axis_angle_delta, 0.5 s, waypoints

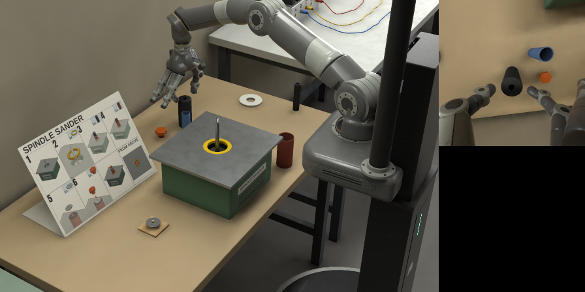R 778 -181 859, -1 0 -100, 24 97 -1, 64, tips 0 -45 176, 30 125 157, 0 42 178, -30 122 159. Base. Camera -483 1661 2119, 43 -71 -56, -86 -52 0

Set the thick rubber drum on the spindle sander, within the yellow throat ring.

position: 0.0 0.1 -3.5; rotation: 0.10 -0.26 0.96 1.0; gripper: 6.4; thumb: 0.0 0.0 0.0; index: 0.0 0.0 -0.1; middle: 0.0 0.1 0.0; ring: 0.0 0.2 -0.3
base: 0.0 0.0 0.0
